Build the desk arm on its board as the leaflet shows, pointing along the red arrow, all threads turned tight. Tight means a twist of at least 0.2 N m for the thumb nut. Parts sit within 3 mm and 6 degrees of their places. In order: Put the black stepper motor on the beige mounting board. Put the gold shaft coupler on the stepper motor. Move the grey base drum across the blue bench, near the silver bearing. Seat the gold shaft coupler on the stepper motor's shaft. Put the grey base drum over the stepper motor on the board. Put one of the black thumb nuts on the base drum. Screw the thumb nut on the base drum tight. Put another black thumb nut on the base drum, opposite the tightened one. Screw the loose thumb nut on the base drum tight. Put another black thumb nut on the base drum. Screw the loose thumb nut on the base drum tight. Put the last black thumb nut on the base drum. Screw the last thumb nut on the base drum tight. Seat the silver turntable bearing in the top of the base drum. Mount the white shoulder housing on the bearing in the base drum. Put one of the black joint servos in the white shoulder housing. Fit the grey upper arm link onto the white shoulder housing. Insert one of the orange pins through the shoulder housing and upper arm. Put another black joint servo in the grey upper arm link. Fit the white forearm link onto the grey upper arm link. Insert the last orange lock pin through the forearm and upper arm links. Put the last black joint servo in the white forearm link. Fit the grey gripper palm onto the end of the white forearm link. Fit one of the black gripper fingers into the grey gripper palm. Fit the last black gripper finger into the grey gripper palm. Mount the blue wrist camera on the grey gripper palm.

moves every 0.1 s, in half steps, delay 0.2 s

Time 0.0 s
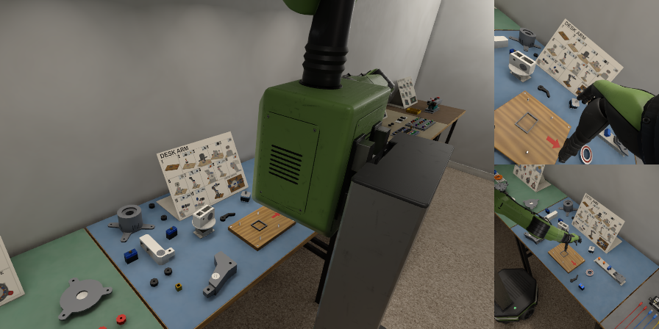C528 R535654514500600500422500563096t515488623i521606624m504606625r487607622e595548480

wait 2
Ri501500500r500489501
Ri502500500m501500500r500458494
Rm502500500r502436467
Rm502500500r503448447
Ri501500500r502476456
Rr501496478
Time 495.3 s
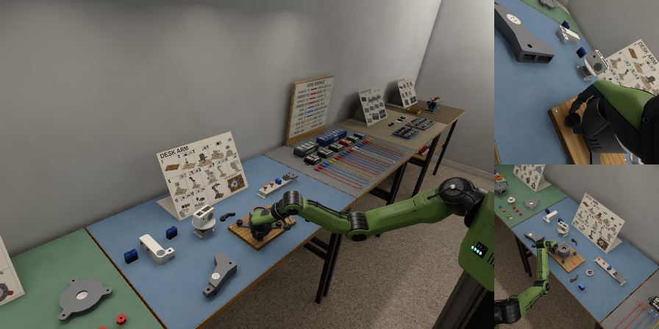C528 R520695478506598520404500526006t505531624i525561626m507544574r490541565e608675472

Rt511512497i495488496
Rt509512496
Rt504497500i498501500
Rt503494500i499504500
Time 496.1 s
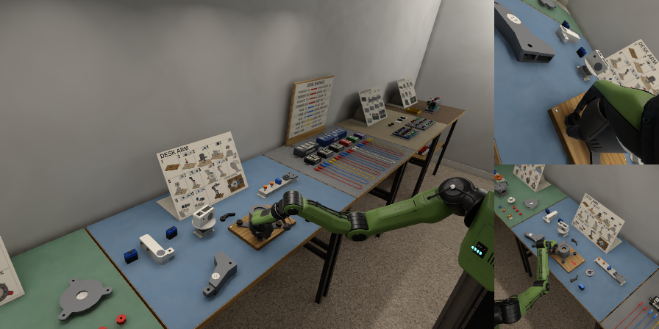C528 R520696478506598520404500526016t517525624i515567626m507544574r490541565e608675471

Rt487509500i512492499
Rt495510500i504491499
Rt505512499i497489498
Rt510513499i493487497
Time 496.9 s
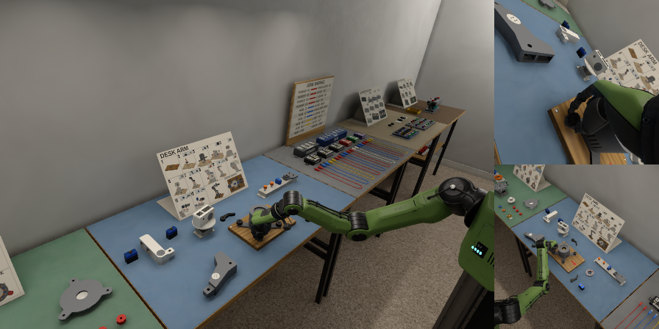C528 R520695478506598520404500527003t502534624i528559626m507544574r490541565e608675472

Rt512508498i493491496
Rt513509497i493490496
Rt513510497i494489496
Ri495488496
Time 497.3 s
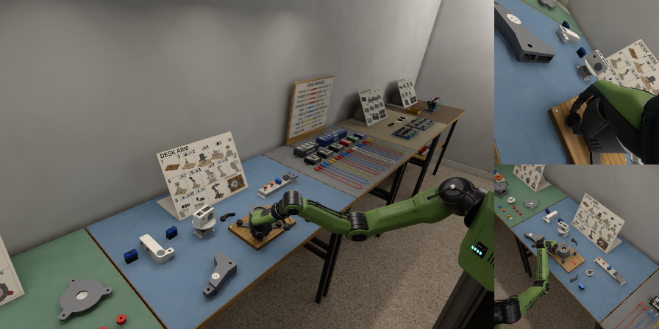C528 R520696478506598520404500526008t506531624i523562626m507544574r490541565e608675471

Rt510512496
Rt505499500i497501500
Rt503496500i499503500
Rt501494500i499504500
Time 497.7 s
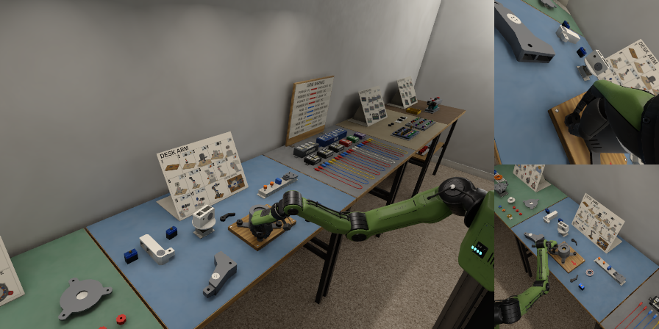C528 R520696478506598520404500526010t515529624i515564626m507544574r490541565e608675471

Rt496496500i502503500
Rt490499500i509501500
Rt484504500i514496500
Rt485508500i515493500
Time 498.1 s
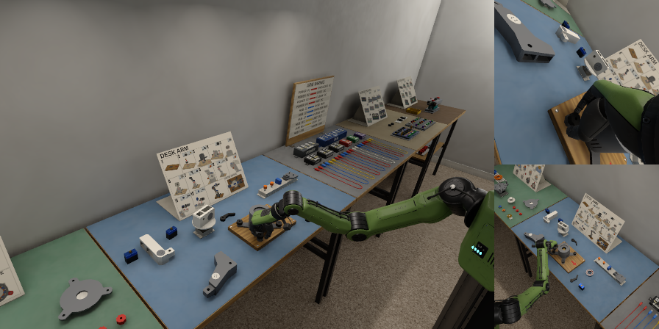C528 R520695478506598520404500526018t515524624i516568626m507544574r490541565e608675472

Rt492509500i508492499
Rt502511499i500490498
Rt508513499i493487497
Rt510512498i493487496
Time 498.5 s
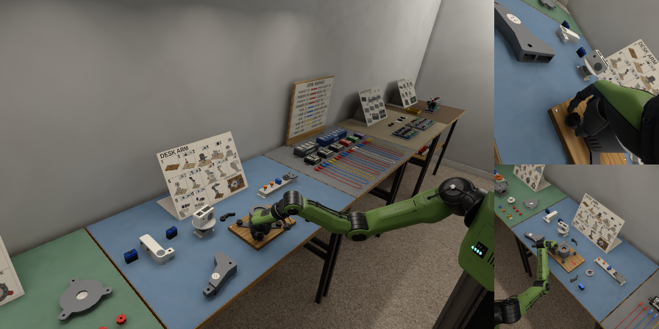C528 R520695478506598520404500527006t499531624i532561626m507544574r490541565e608675472

Rt510507499i494490497
Rt510507499i494491497
Rt511507498i493491496
Rt512507498i493491496
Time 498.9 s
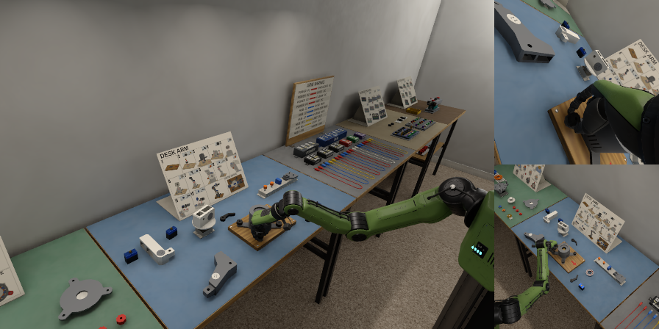C528 R520695478506598520404500527002t503534624i529559626m507544574r490541565e608675472

Rt513508497i493490496
Rt513509497i493490496
Rt512511497i494488496
Rt510512496
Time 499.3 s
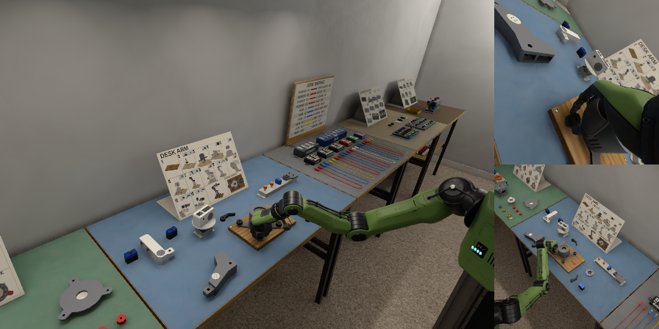C528 R520696478506598520404500526008t508530624i522563626m507544574r490541565e608675471

Rt508513496i498487496
Rt504497500i498502500
Rt502494500i498505500
Rt499494500i500504500
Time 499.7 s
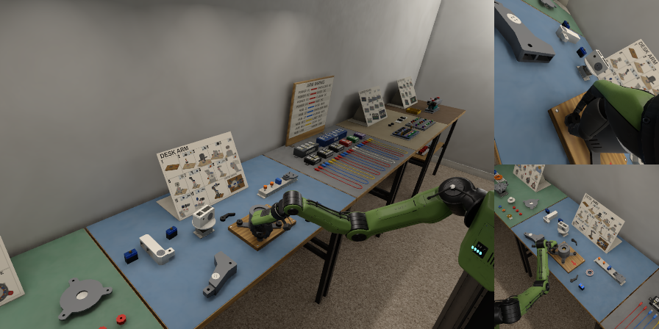C528 R520696478506598520404500526010t515529624i515564626m507544574r490541565e608675471

Rt493497500i507502500
Rt486502500i513498500
Rt484507500i516494500
Rt489509500i511492499
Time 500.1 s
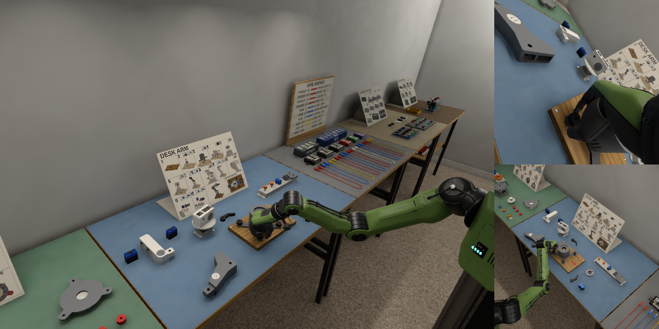C528 R520695478506598520404500526018t512523624i519568626m507544574r490541565e608675472

Rt498510500i503490499
Rt506512499i495488497
Rt509512499i492487497
Rt510507499i493490497
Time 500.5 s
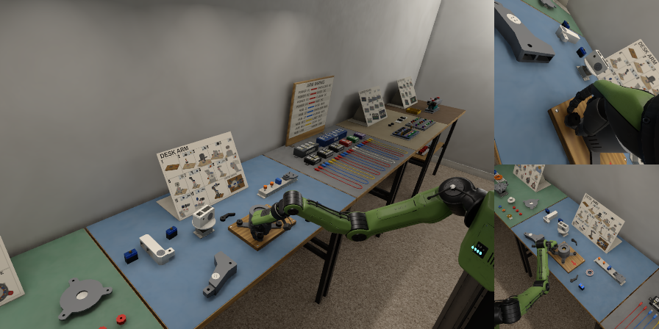C528 R520695478506598520404500527004t500533624i531559626m507544574r490541565e608675472

Rt510507499i494491497
Rt511507498i494491496
Rt511507498i493491496
Rt512508497
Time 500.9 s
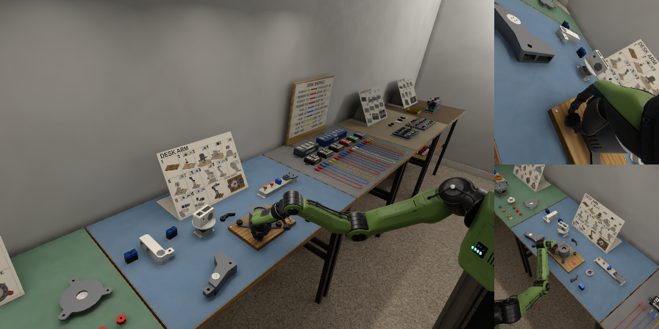C528 R520695478506598520404500526004t503533624i528559626m507544574r490541565e608675472

Rt513509497i493490496
Rt512511497i494489496
Rt511512497i494488496
Rt509512496
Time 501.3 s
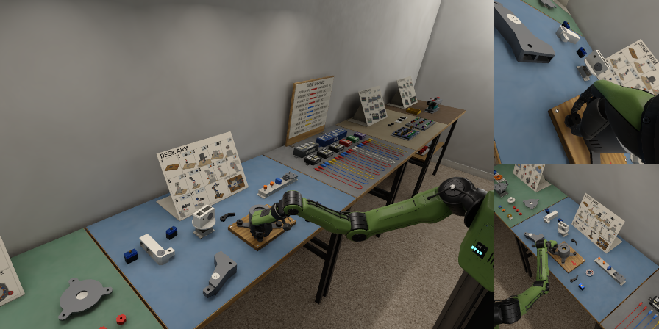C528 R520696478506598520404500526009t509530624i521563626m507544574r490541565e608675471

Rt505498500i498501500
Rt503495500i499504500
Rt502495500
Rt496496500i504503499
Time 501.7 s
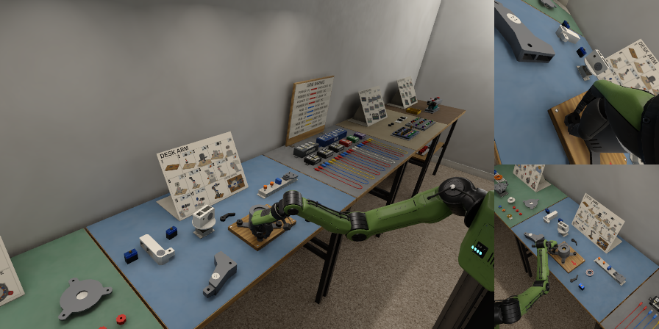C528 R520696478506598520404500526012t516528624i515565626m507544574r490541565e608675472

Rt488500500i510500500
Rt483505500i515495500
Rt485508500i514493500
Rt494509500i506491499
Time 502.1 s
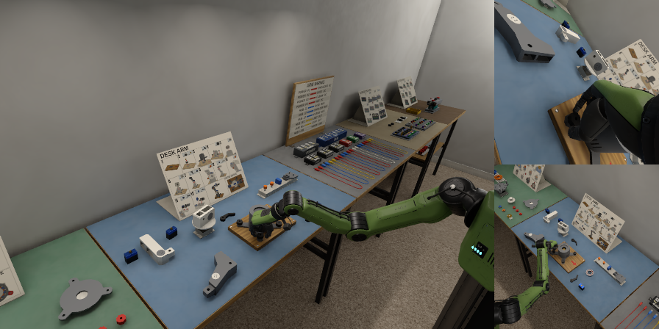C528 R520695478506598520404500527017t509524624i521568626m507544574r490541565e608675472

Rt504511499i498489498
Rt510513499i493487497
Rt511508499
Ri494491497
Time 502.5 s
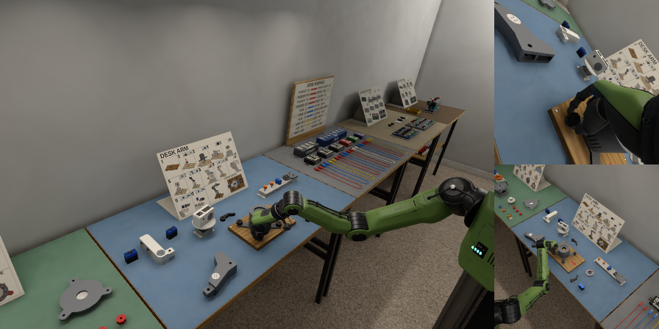C528 R520696478506598520404500526003t501534624i530559626m507544574r490541565e608675472

Rt510507499i494491497
Rt511507498i493491496
Rt512508498i493491496
Rt513509497i493490496
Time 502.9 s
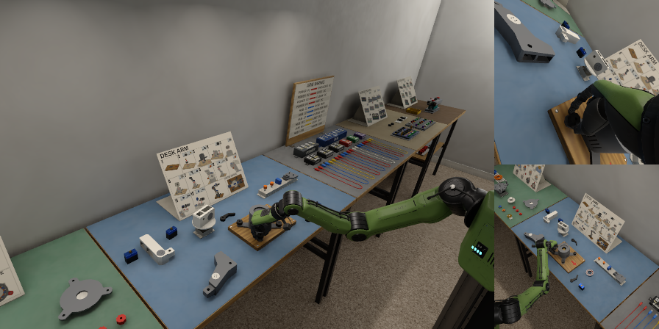C528 R520695478506598520404500526004t503533625i528560626m507544574r490541565e608675472

Rt512510497i493489496
Rt511511496i494488496
Rt510512496
Rt505512496i499487496
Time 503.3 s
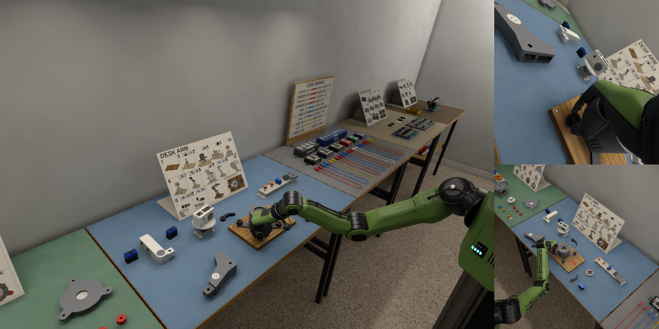C528 R520696478506598520404500526010t510529624i519564626m507544574r490541565e608675471

Rt504506498i500493498
Rt503498500i500501499
Rt503494500i499505499
Ri499504500
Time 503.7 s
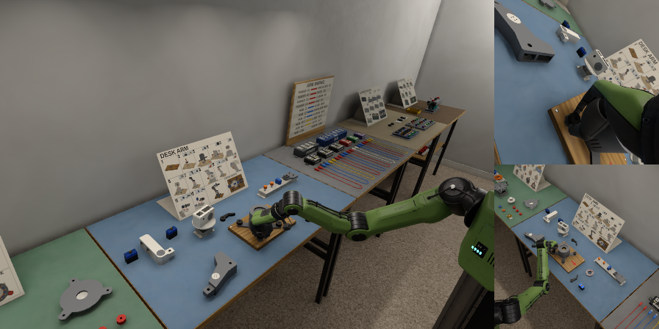C528 R520696478506598520404500526011t514528624i515565626m507544574r490541565e608675472

Rt500497500
Rt499499500i500501500
Ri501500500
Ri500501500
Ri500501500m500499500
Rt499501500r500499501
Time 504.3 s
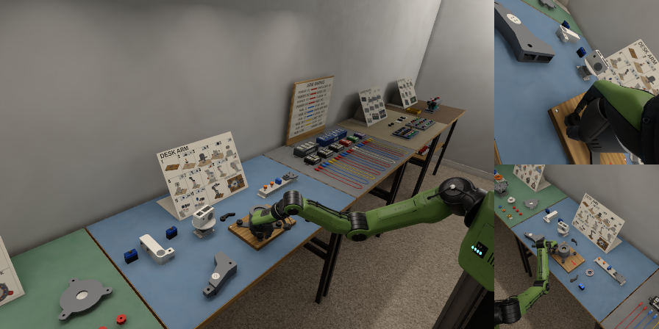C528 R520696478506598520404500527019t516523624i515569626m507544574r490541565e608675472

Ri500495499
Rt499504501i500493500
hold
Rt500504501i500499500
Rt500506500i500500499
Rt500504499
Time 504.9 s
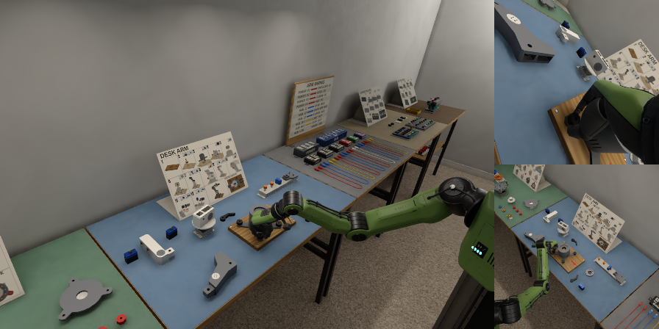C528 R520695478506598520404500526013t515526625i515565626m507543574r490540566e608675472

Rt500505498i501491498r500500499
Rt500508497i502486497m500500497r500500497
Rt501511497i503483496
Rt501512497i502485496m500500497r500500497
Rm500500497r500500497
Rm500500497r500500497
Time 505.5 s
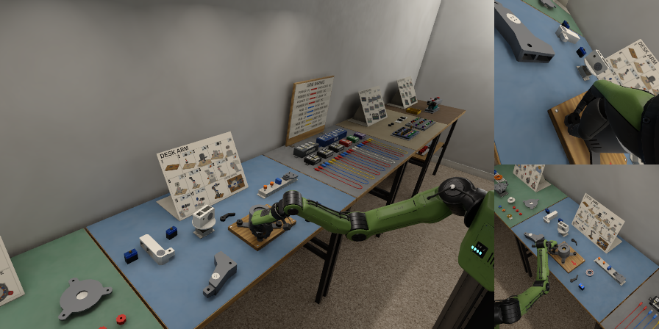C528 R520696478506598520404500527011t515528624i515564626m507544572r490540564e608675472

Rm500500497r500500497
Rm500500497r500500497
hold
Rm500500497r500501497
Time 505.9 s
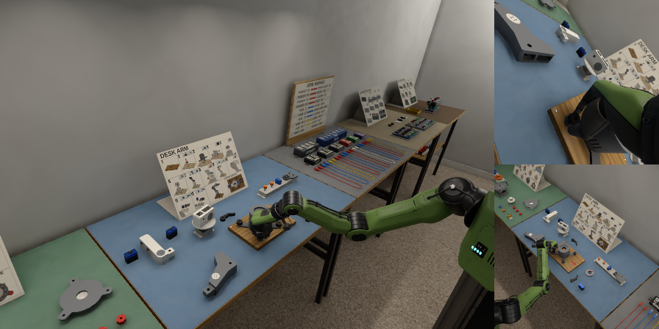C528 R520696478506598520404500527011t515528624i515564626m507544568r490540560e608675472

hold
Rm500500497
Rm499501498r500501499
hold
hold
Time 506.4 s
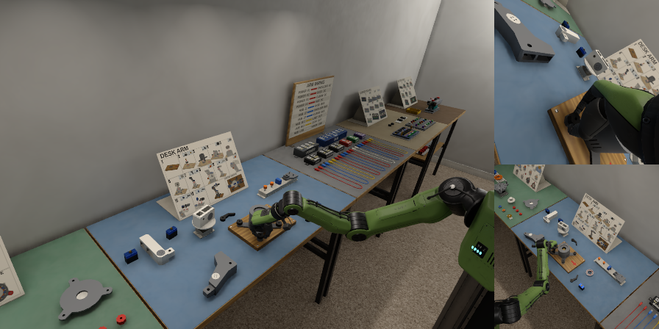C528 R520696478506598520404500527011t515528624i515564626m507544565r490541557e608675472

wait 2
Rt501509498i502491498m500500501r500500501
Rt500498500i500502500m500500502r500499502
Rt499495500i500505500m500500503
Rt495496500i505503500r500499502
Rt489500500i511499500m500500502r500500502
Rt485505500i514495500m500500502r500500502
Rt487507500i512493500r500500502
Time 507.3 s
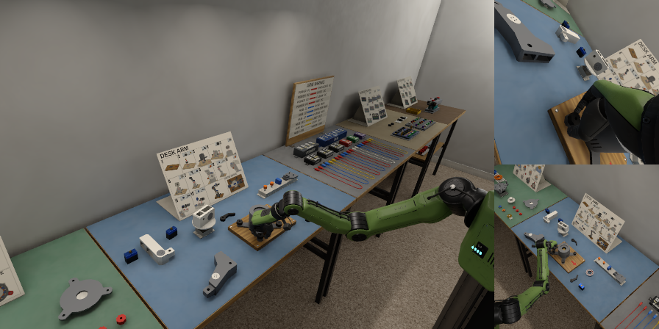C528 R520696478506598520404500527017t514525624i516568626m506545566r490541558e608675472

Rt495509500i504492499m500500502
Rt504511499i497489498r500500501
Rt510513499i493487497r500500501
Rt511508499m500500501
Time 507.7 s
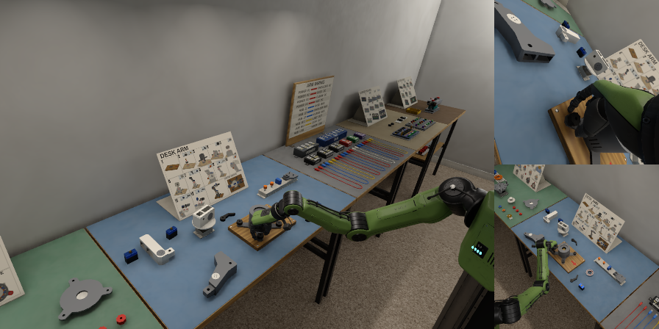C528 R520696478506598520404500526009t499529625i531562626m506545568r490541560e608675472

Rt511507500i494490497r500500501
Rt511507499i494490496
Rt511508498i493490495
Rt512508497i493490495
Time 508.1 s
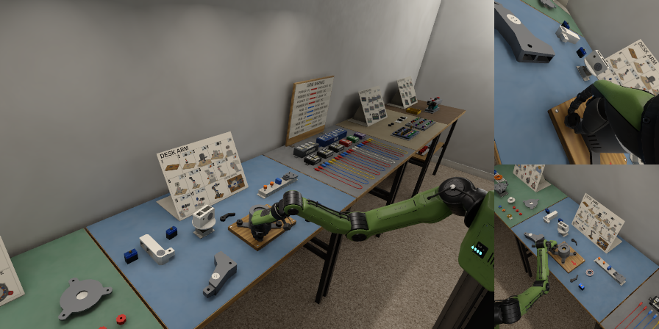C528 R520695478506598520404500526003t503534625i529559626m506545569r490541561e608675472

Rt512509497i493490496
Rt512510497i494489496
Rt511511497i495488496m500500501
Rt510512497
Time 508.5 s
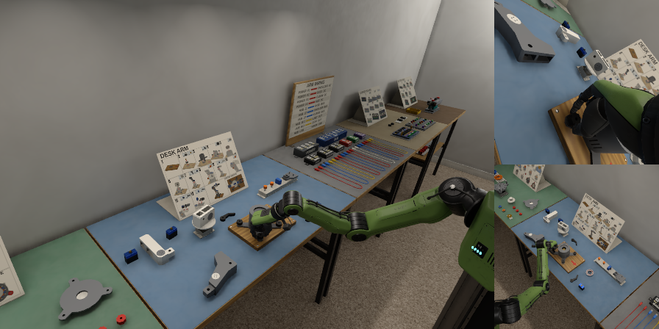C528 R520696478506598520404500526008t507530624i523562626m506545569r490541562e608675471

Rt505499500i497500500
Rt503496500i498502500
Rt502495500i499504500
Rt498496500i502503499
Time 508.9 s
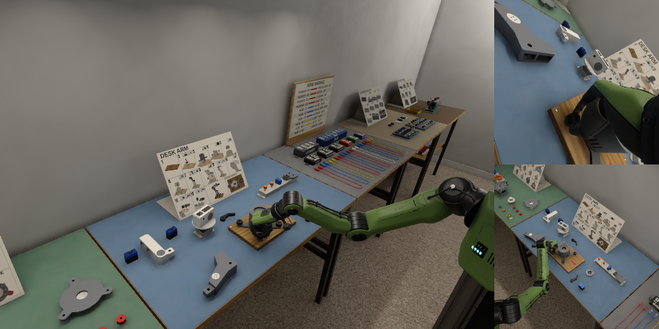C528 R520696478506598520404500526011t513529625i516565626m506544570r490541562e608675472

Rt492499500i508500499r500500501
Rt486504500i513496500
Rt486508500i514493500
Rt492509500i508492500
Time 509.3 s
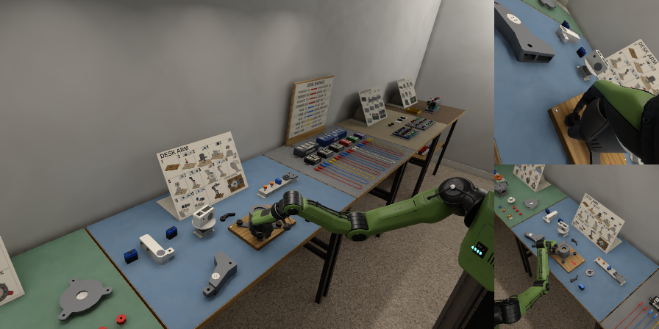C528 R520696478506598520404500526017t512524625i518568626m506545570r490541562e608675472

Rt502510499i500490498
Rt509512499i494488497
Rt510512498i492487496
Rt510507499i493490497
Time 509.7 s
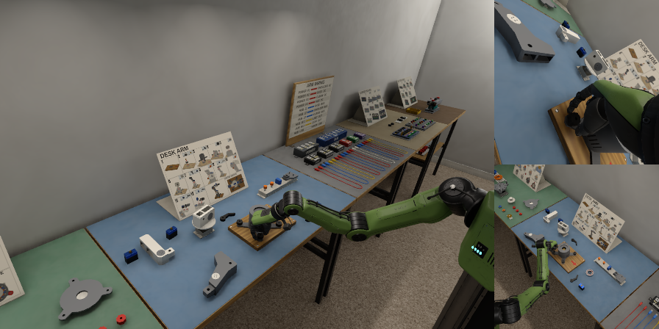C528 R520696478506598520404500526004t500533625i531559626m506545570r490541563e608675472

Rt510507499
Rt511507498i494490496
Rt512508498i494490496
Rt512509497i493490495
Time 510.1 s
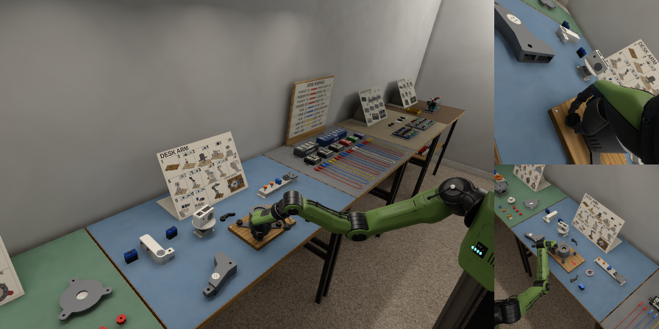C528 R520696478506598520404500526004t503533625i527560626m506545570r490541563e608675471

Rt512510497i493489496
Rt511511497
Rt510512497i496487496
Rt509513497
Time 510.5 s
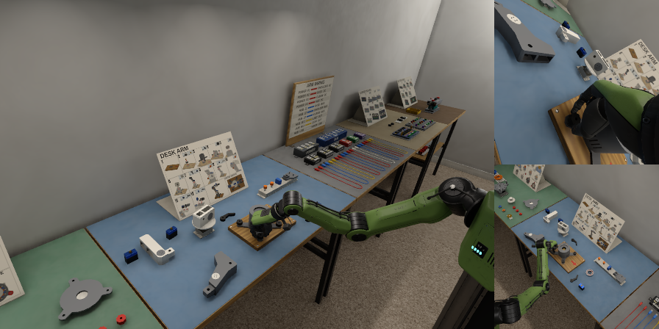C528 R520696478506598520404500526008t507530624i522563626m506545570r490541563e608675471

Rt504497500i498501499
Rt503494500i500504500
Rt500495500i501504500
Rt494497500i506501500
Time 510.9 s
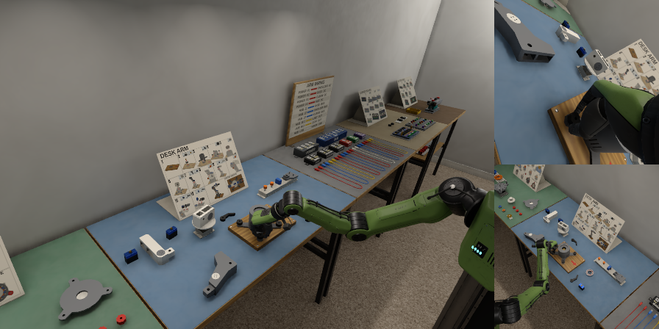C528 R520696478506598520404500526011t514529625i515565626m506545570r490541563e608675472

Rt488502500i512497500
Rt485506500i514494500
Rt489508500i510493500
Rt497510500i502492499
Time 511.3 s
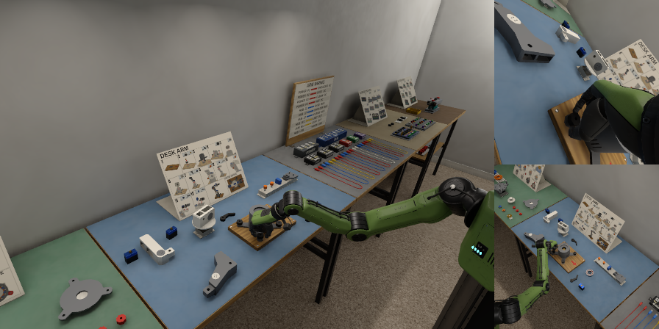C528 R520695478506598520404500526017t509524625i521567626m506545570r490541563e608675472

Rt506512499i496489497
Rt510513498i493487496
Rt511508499i494489497
Ri494490497
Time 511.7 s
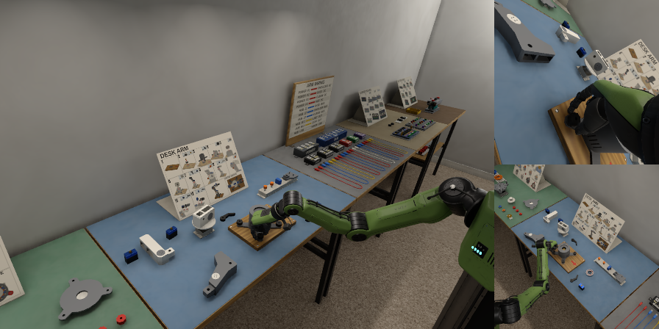C528 R520696478506598520404500526003t500534625i530559626m506545570r490541563e608675472

Rt511507499i494490496
Rt512508498i494490496
Rt512509497i494490495
Rt512510497i494489496
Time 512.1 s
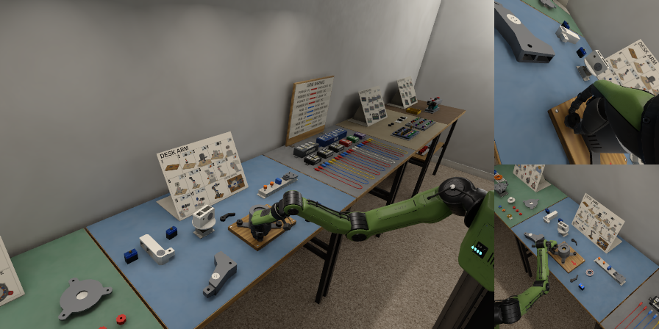C528 R520695478506598520404500526005t503532625i527560626m506545570r490541563e608675472

Rt511510497i494488496
Ri495488496
Rt509512496
Rt503498500i497500499
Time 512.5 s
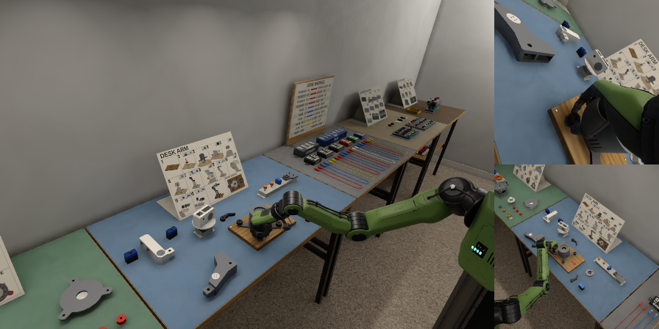C528 R520696478506598520404500526009t509530625i522563626m506545570r490541563e608675472

Rt502495500i498503500
Rt500494500i499504499
Rt497496500i504502500
Rt490500500i509500500
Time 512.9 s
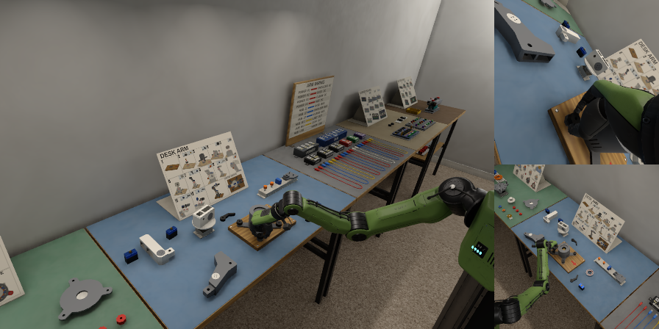C528 R520696478506598520404501526011t514529624i516565626m506545570r490541563e608675471

Rt486505500i514495500
Rt486507500i512493500
Rt494509499i506492499
Rt502511499i498490498
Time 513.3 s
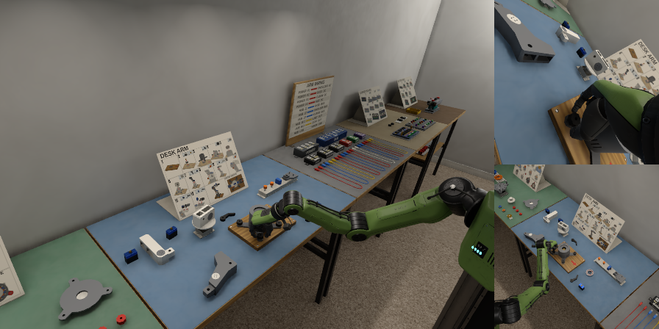C528 R520695478506598520404500526015t506525625i524567626m506545570r490541563e608675471

Rt509513499i493487497
Rt512508500
Ri495491497
Rt511507499i495491497
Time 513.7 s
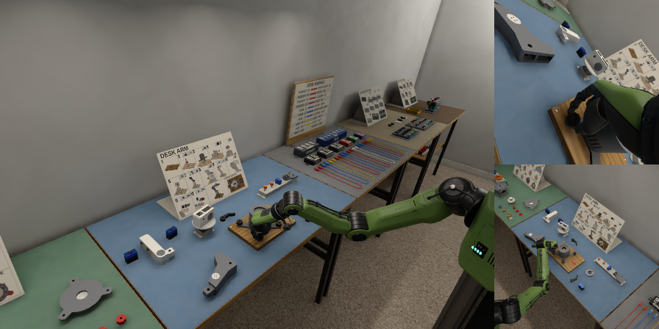C528 R520696478506598520404500526001t501535624i529558625m506545570r490541563e608675472

Rt510507498i494491496
Rt510508498i493491496
Rt511509497i493490496
Rt511510497i494489496
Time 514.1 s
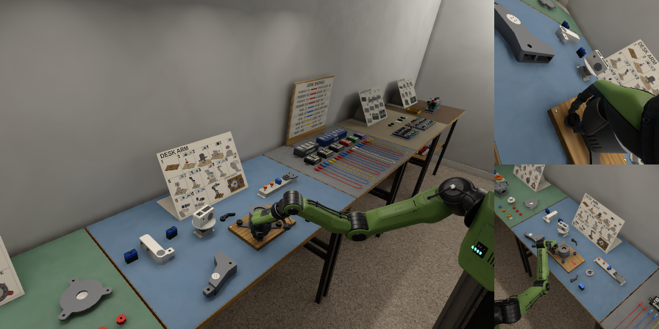C528 R520695478506598520404500526005t505533625i526560626m506545570r490541563e608675472

Rt511511496
Rt510511496i497488495
Rt504498500i496500499
Rt503496500i498502499
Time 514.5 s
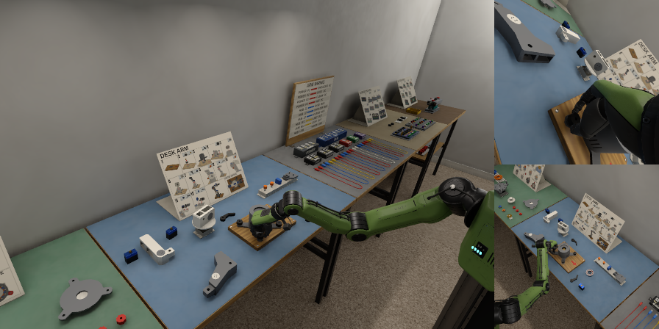C528 R520696478506598520404500526009t511530624i519563626m506545570r490541563e608675471

Rt501494500i499504500
Rt499496500i502503500
Rt493498500i507501500
Rt487503500i512497500
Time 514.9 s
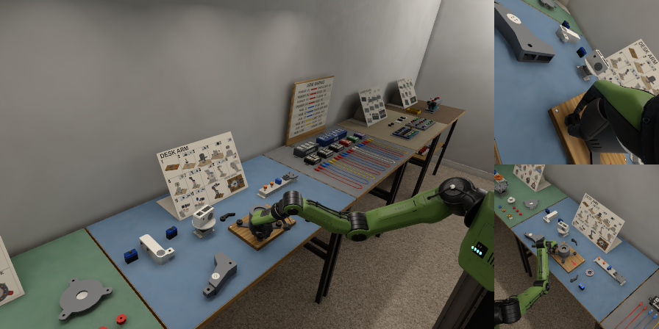C528 R520696478506598520404500526014t515526624i515566626m506545570r490541563e608675471

Rt485507500i514494500
Rt490508500i509492500
Rt499510500i501491499
Rt507512499i495488497
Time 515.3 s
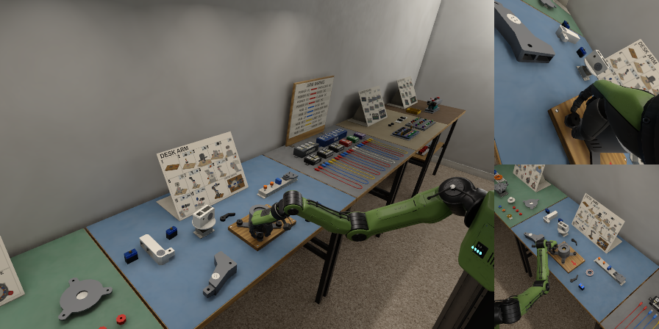C528 R520696478506598520404500527013t503527624i527565626m506545570r490541563e608675472

Rt510513498i493487496
Rt510506499i494490497
Rt510506499i494491497
Rt511506499
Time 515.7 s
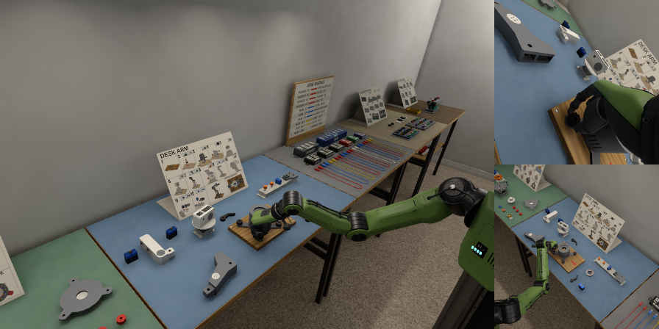C528 R520696478506598520404500527001t502535624i529558626m506545570r490541563e608675472

Rt511507498i494491496
Rt512508498i494491496
Rt512509497i493490495
Rt512510497i494489496
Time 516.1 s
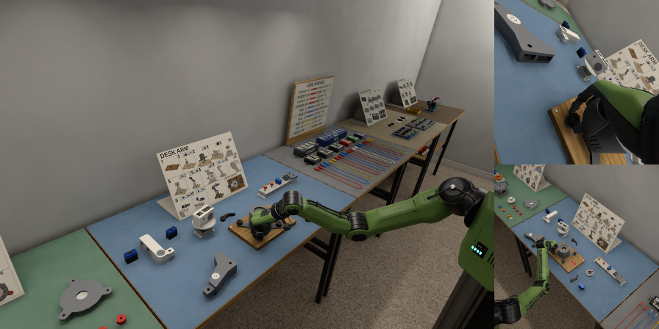C528 R520696478506598520404500526005t505532624i526560626m506545570r490541563e608675472

Ri495488496
Rt509512496
Rt504497500i498501500
Rt502494500i499504500
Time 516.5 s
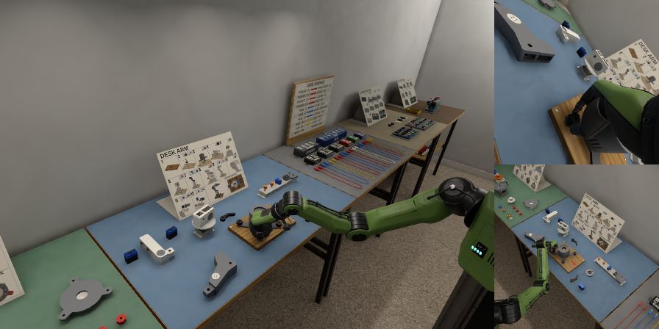C528 R520696478506598520404500526009t511530624i518564626m506545570r490541563e608675471

Ri500504499
Rt495497500i504502499
Rt489501500i511499500
Rt485506500i514495500
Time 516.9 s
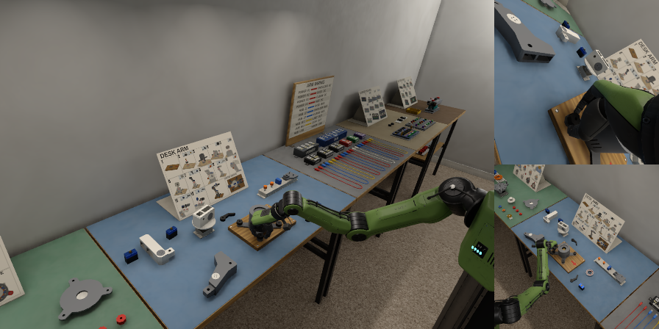C528 R520696478506598520404500526014t515526624i515566626m506545570r490541563e608675471

Rt487507500i512493500
Rt495509500i504491499
Rt505511499i497489498
Rt510513499i493487497
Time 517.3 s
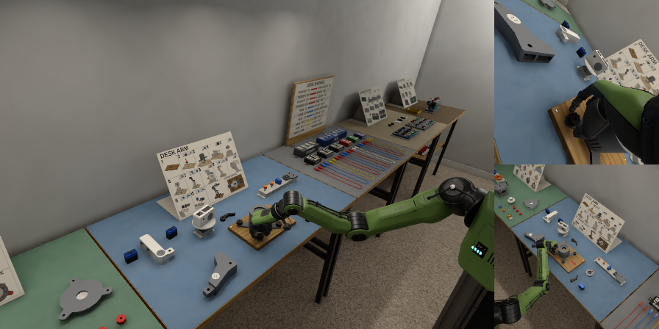C528 R520696478506598520404500526011t500528624i530563626m506545570r490541563e608675472

Rt512508499i494490497
Ri494491497
hold
Rt511507498i494491496
